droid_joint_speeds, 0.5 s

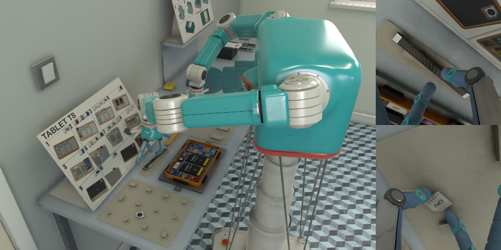R joints 52 62 -83 115 63 -67 -33, 350 -283 17, 0 0 -100, -20 98 0, 29, tips 0 -21 123, 96 0 108, 0 21 123, -96 0 109. L joints 80 14 -94 64 -91 67 42, 475 17 42, -1 0 -100, 91 -41 -1, 15, tips 0 14 123, 96 0 109, 0 -14 123, -95 0 110. Torso joints 511. Base. Camera 195 958 837, 13 -81 -57, -99 -15 -1

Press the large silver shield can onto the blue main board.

[-0.01, -0.01, 0.00, -0.01, -0.01, 0.01, -0.01, 0.88, 0.000, 0.014, -0.004, -0.003, 0.000, 0.001, 0.000, -0.021, -0.005, 0.003, 0.000, 0.002, 0.00, 0.00, 0.00, 0.00, 0.00, 0.00, 0.00, 0.88, 0.000, 0.000, 0.000, 0.000, 0.000, 0.000, 0.000, 0.000, 0.000, 0.000, 0.000, 0.000, 0.000, 0.000, 0.000, 0.000]
